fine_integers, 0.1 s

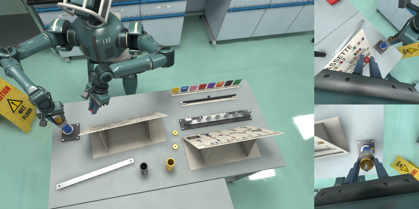R 527 -149 199, 0 -1 -100, 33 -94 1, 43. L 525 53 315, 36 -36 -86, -70 -71 0, 17. Base. Camera 953 335 1170, -48 1 -88, -3 100 3
52695,-14912,19918,30899,5234,0,4314,52502,5270,31451,26394,-10853,7136,1689,0,0,0

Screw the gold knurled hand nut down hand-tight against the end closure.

52696,-14897,19891,28711,12567,9,4314,52486,5271,31470,26393,-10854,7137,0,1,-3,0
